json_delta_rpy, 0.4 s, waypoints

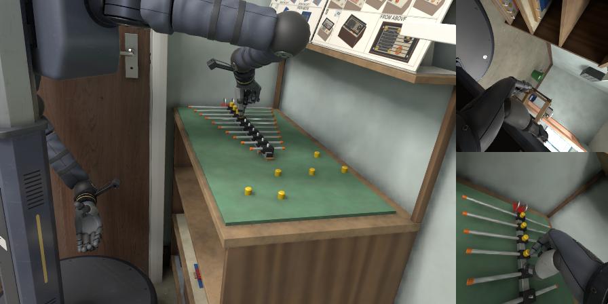R 544 -219 867, 7 0 -100, 94 35 6, 10, tips 15 28 124, 15 62 124, 7 44 73, -10 41 65, -22 40 57. L -2 -103 621, -67 -57 48, 5 61 79, 96, tips 15 12 123, 21 -106 124, 4 -106 125, -13 -107 122, -28 -104 102. Base. Camera -488 -865 1217, 77 51 -38, 58 -81 9

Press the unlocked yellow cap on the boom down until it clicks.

{"right": {"position": {"x": -4.0, "y": -1.5, "z": -26.6}, "rotation": {"roll": -0.5, "pitch": 1.8, "yaw": 0.0}, "grip": 0.13, "thumb": {"thumb_x": 0.4, "thumb_y": -0.1, "thumb_z": 0.0}, "index": {"index_x": -0.7, "index_y": 6.6, "index_z": 2.4}, "middle": {"middle_x": 0.0, "middle_y": 0.1, "middle_z": 0.8}, "ring": {"ring_x": 0.0, "ring_y": 0.0, "ring_z": 0.7}, "little": {"little_x": 0.1, "little_y": 0.0, "little_z": 0.9}}, "left": {"position": {"x": 2.7, "y": -0.3, "z": 0.1}, "rotation": {"roll": 0.0, "pitch": 0.2, "yaw": 0.0}}, "base": {"forward": -0.8, "left": 0.0, "turn_left": 0.0}}
